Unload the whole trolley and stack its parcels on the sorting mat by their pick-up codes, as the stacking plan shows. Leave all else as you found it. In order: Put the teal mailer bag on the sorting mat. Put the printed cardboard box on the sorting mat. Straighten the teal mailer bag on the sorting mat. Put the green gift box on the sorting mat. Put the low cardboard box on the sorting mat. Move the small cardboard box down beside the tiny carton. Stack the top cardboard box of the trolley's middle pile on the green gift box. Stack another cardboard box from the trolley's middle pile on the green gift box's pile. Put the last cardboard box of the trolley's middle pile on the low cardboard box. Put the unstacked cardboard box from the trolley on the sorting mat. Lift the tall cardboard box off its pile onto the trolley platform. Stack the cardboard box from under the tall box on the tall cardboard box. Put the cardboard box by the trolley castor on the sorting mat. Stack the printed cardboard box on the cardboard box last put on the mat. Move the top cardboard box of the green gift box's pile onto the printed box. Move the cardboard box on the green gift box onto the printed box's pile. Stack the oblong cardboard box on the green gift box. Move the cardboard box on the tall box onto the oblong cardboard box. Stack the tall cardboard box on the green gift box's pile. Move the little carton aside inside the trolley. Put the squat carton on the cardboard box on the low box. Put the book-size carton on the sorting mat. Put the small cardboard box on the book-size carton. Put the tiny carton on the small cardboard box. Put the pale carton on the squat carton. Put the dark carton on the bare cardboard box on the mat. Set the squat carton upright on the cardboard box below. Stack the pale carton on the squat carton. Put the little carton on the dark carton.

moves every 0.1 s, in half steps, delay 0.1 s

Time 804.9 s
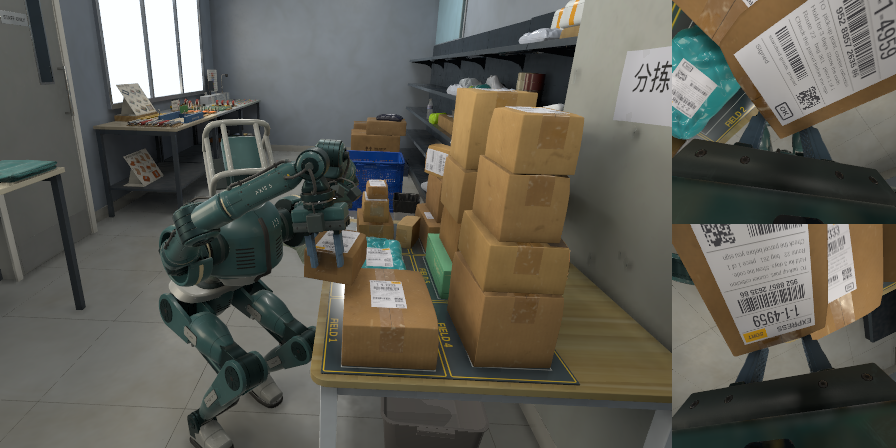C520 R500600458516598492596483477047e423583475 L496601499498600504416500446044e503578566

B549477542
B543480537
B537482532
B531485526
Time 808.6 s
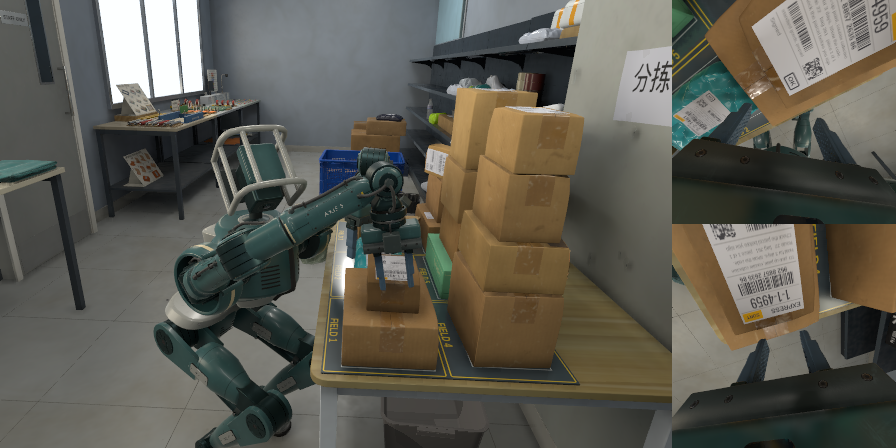C520 R531600443518598495598482494044e456584442 L517601490497600504428500431086e524576557

R497438501 L499436506500494500500e448460497
R495442502 L498440513500488500500e437450505
R493456501 L499452521501482498500e452458517
R490474502 L500468529501476498500e476470526
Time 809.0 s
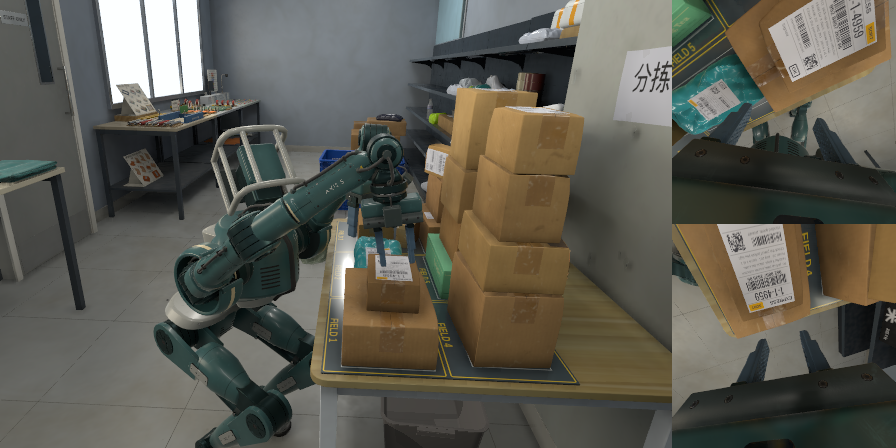C520 R530588444517598495598482494044e460578450 L516588493497600504434501425086e513567558

R488494501 L500486533500468500500e494478539
R486502502e477492489 L498494537500464500500
R486504502e475492488 L497496539501464498500
R486504502e477494487 L497496539501464498500
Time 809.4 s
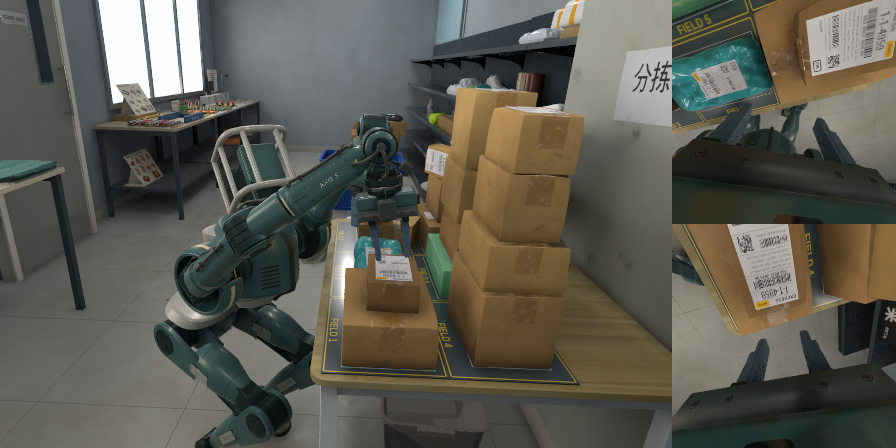C520 R527587444518598494598482494044e456577448 L516586501497600503455501411087e512563567

R486504502e479496488 L497498539500464500500
R486504502e480496490 L499498539500466500500e508492544
R486506502e480496490 L499496539500466500500e509496542
R486504502e480496490 L497496539501464498500e510498540
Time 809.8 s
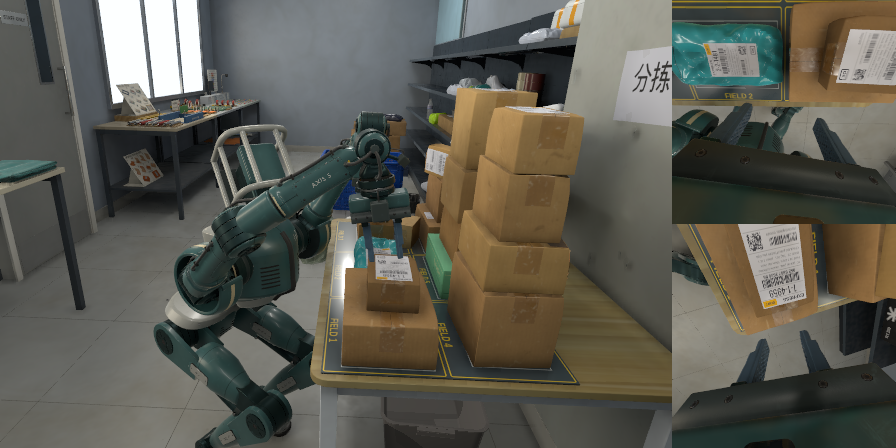C520 R524588444518598494598482494044e451576446 L516586510497600502481501402087e513560577

R485504504e482498491 L498498537501464498500e509500537
R486504502e485500490 L500498538500466500500e506498538
R488504503 L497496539500464500500e508500539
R488504503 L497496539500466500500e509502536
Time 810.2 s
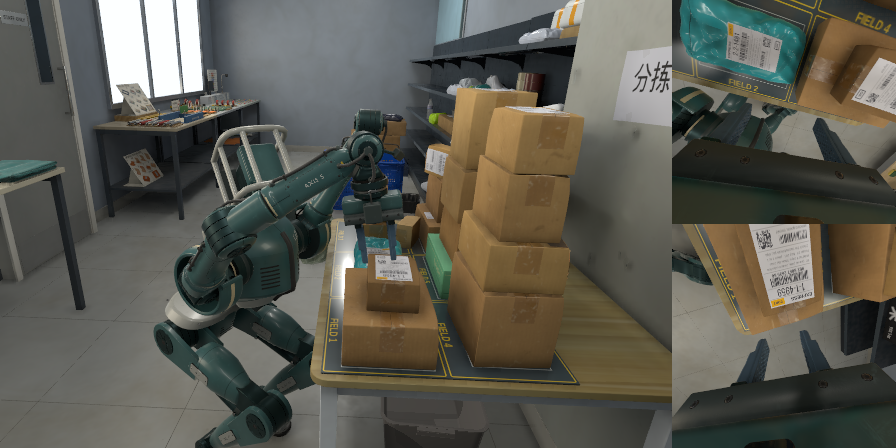C520 R521589445518598494598482494044e448575444 L515585518497600501508501400087e515560586

R488504503 L499498535502468501500e507502532
R488502503 L500498529502474501500e506504525
R491502500 L499498521501482498500e507506517
R496502500 L500498513501488498500e508506511
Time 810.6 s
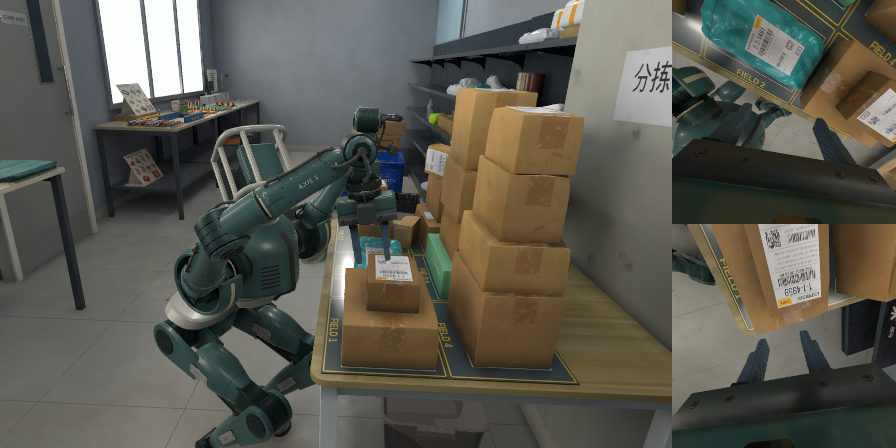C520 R519590446518598494598482494044e446576442 L515585524497600501526502404086e516561591

L499500506500494500500
hold
hold
hold
B500501505
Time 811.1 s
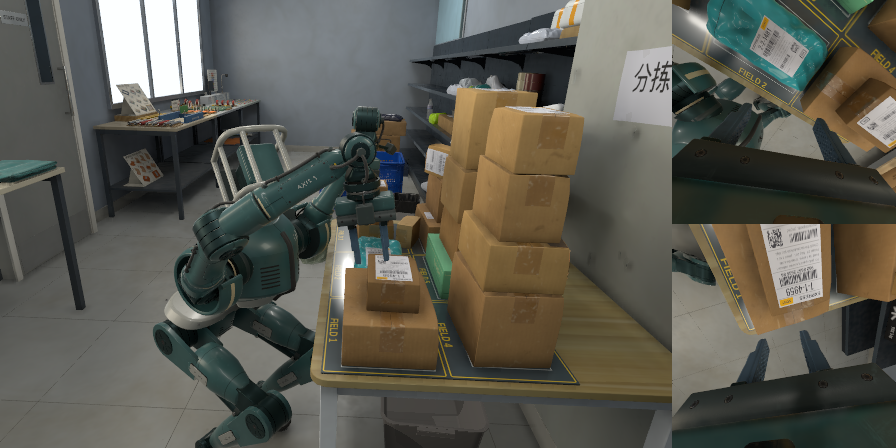C520 R519590446518598494598482494044e445576442 L515585525498600501530502405086e517562593

B500503517
B500507532
B500510545
B501512556
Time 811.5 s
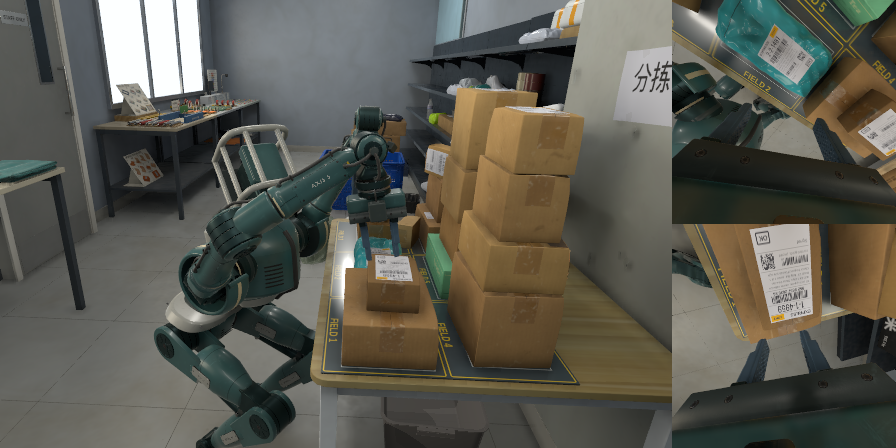C520 R529590455518598496598482503044e456576445 L518585534497600501538502408086e514562602

B501514565
B500515571
R499500502 B499515572
B500514569
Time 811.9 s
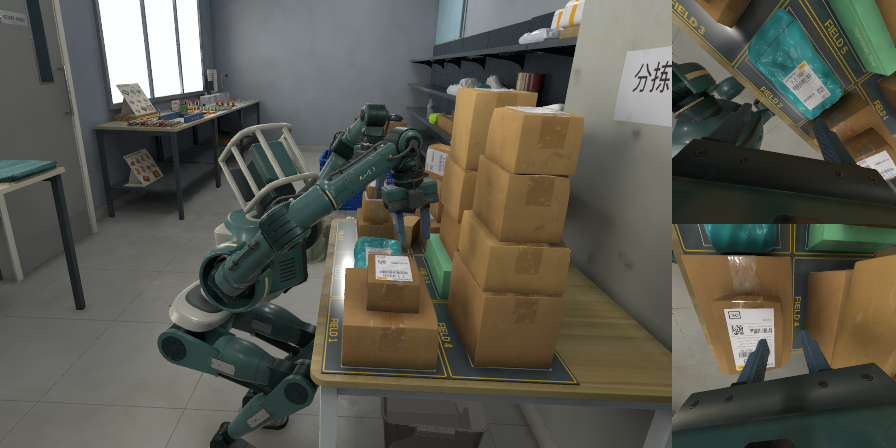C520 R549590482518598500596482523044e480576457 L522585557497600500557502418086e505562623

B500513564
B500512556
B500510545
B500506531
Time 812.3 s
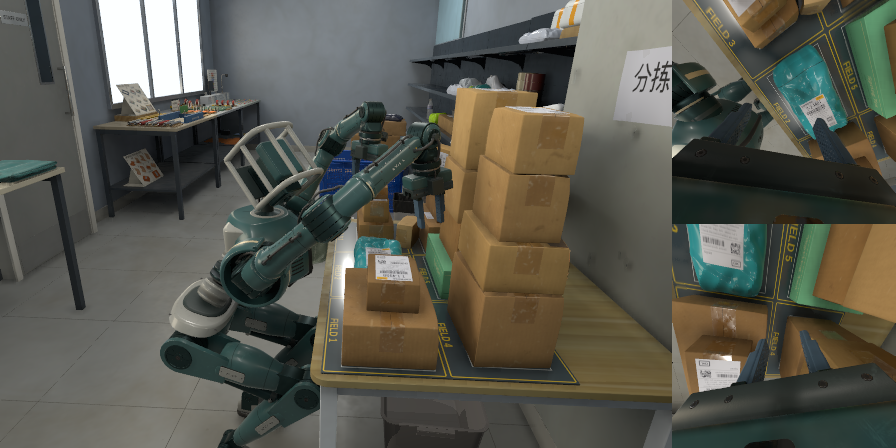C520 R560590505518598503591482538044e494576468 L522585575497600499569501428086e496562635

B500503517
hold
hold
hold
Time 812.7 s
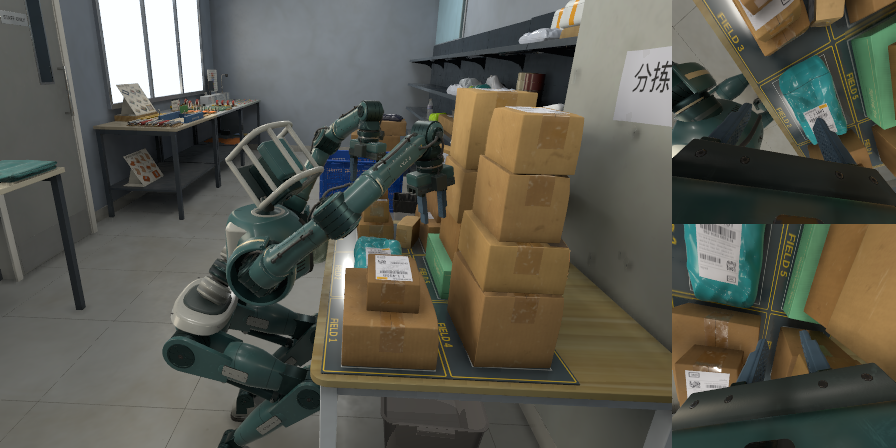C520 R563590511518598504589482542044e500576473 L521585579497600499572502431086e491562640

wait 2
R500498500 L500498500
R500494500e500494500 L500494500e500494500
R500486500e500486500 L500488500e500486500
R500480500e500478500 L500480500e500478500
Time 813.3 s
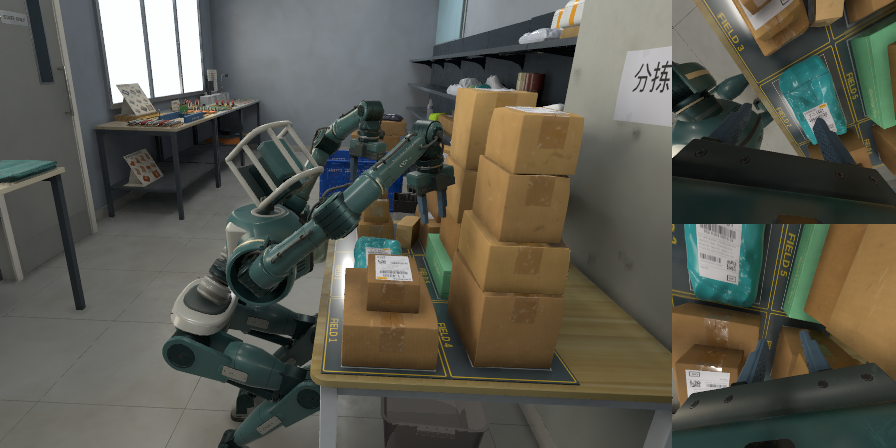C520 R563589511518598504589482542044e500574473 L521584579497600500572502431086e491560640

R500474500e500474500 L500474500e500474500
R500468500e501466498 L500466500e500466500
R500462500e500460500 L500462500e500460500
R500456500e501458503 L500456500e500458500
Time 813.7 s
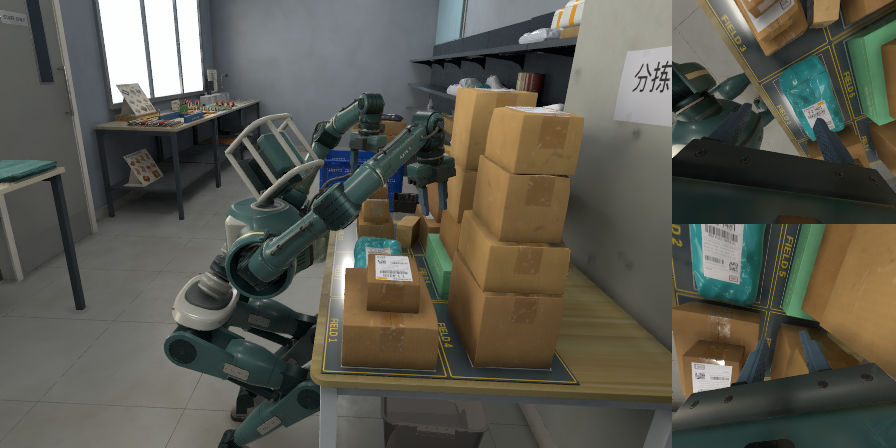C520 R563582511518598504589482542044e500567473 L521577579497600500572502431086e491553640

R500448500e501456507 L500450500e500458496
R500450500e501456507 L500450500e500458496
R500458500e499458502 L500458500e500460500
R500462500e501460498 L500462500e500460500
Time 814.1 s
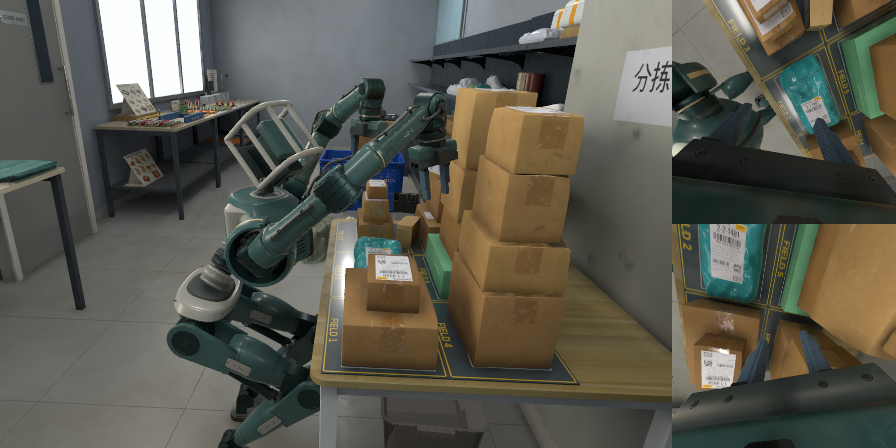C520 R563572511518598504589482542044e500558474 L521567579497600500572502431086e491544639

R500462500e501460498 L500462500e500460500
R500460500e500460500 L500460500e500460500
R500458500e500460500 L500458500e500460500
R500460500e500460500 L500460500e500460500
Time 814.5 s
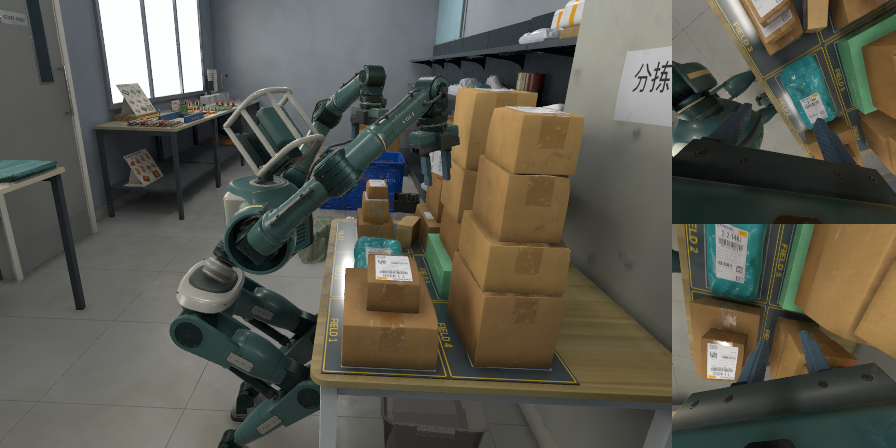C520 R563563511518598504589482542044e500549474 L521558579497600500572502431086e491535639

R500460500e500460500 L500460500e500460500
R500460500e500460500 L500460500e500460500
R500462500e501462498 L498462499e500460500
R500460500e500460500 L500460500e500460500
